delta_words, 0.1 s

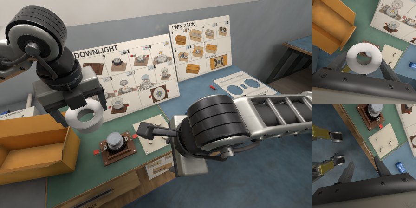R 42 351 160, -17 96 23, -9 -25 96, 58. L -188 286 242, -8 99 11, 83 1 56, 91. Base. Head 6 46. Camera 1305, 0 72 70, 100 0 0

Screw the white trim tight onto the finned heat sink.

R right 0 L right 39 down 33 near 6 tipnear 3 tipright 2 close 4 B500500500 E500500
